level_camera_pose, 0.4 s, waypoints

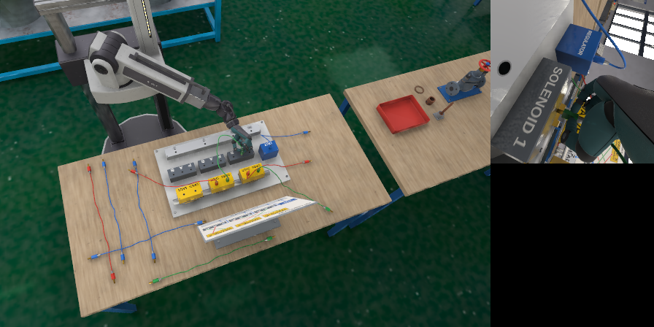R 108 1391 724, -10 44 -89, 99 1 -11, 0, tips 17 36 103, 20 59 105, 7 32 70, -8 29 64, -17 31 57. Base. Camera 2276, 8 90 43, 100 -9 0
R527848431490544411599501489000t500500500i500500500m500500500r500500500l500500500 B500500500

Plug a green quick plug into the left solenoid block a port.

R527850431490544411599501489000t503518487i503481487r499500499l501500501
